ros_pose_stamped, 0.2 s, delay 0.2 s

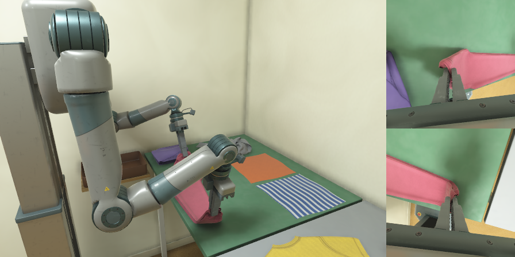R 402 -236 856, 0 23 -97, 3 -97 -23, 5. L 466 190 879, 4 -36 -93, 2 -93 36, 7. Base. Camera 62 -900 1414, 36 87 -33, 92 -39 -3
right_pose: {position: {x: 0.4024, y: -0.2364, z: 0.8563}, orientation: {x: -0.993, y: -0.014, z: -0.001, w: 0.116}}
right_gripper: {position: 0.0047}
left_pose: {position: {x: 0.4659, y: 0.1900, z: 0.8785}, orientation: {x: 0.983, y: 0.013, z: 0.018, w: 0.181}}
left_gripper: {position: 0.0074}
base: {forward: 0.0000, left: 0.0000, turn_left: 0.000}

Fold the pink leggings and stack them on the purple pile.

right_pose: {position: {x: 0.4134, y: -0.2200, z: 0.8776}, orientation: {x: -0.992, y: -0.026, z: -0.003, w: 0.126}}
right_gripper: {position: 0.0067}
left_pose: {position: {x: 0.4642, y: 0.1662, z: 0.9145}, orientation: {x: 0.971, y: 0.025, z: 0.031, w: 0.234}}
left_gripper: {position: 0.0079}
base: {forward: 0.0001, left: 0.0000, turn_left: 0.000}
